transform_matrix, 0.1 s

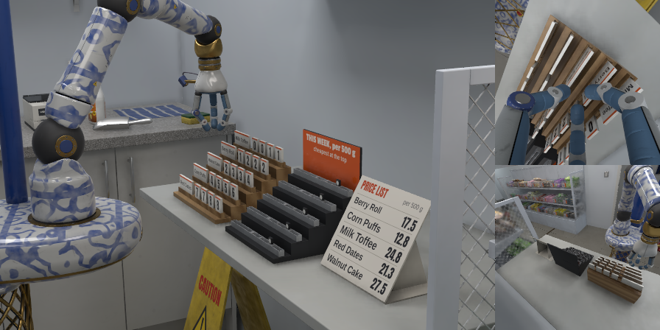R 441 301 198, 3 1 -100, 95 32 4, 21, tips 0 -19 147, 16 10 146, -16 9 147. Base. Camera 193 -1664 571, 16 96 -24, 98 -17 -2
matrix: -0.322 0.946 0.035 0.441 0.947 0.321 0.015 0.301 0.003 0.038 -0.999 0.198; gripper: 0.021; thumb: 0.000 -0.019 0.147; index: 0.016 0.010 0.146; middle: -0.016 0.009 0.147
base: 0.000 0.000 0.000

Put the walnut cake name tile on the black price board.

matrix: -0.295 0.954 0.044 0.443 0.955 0.295 0.012 0.305 -0.001 0.046 -0.999 0.184; gripper: 0.022
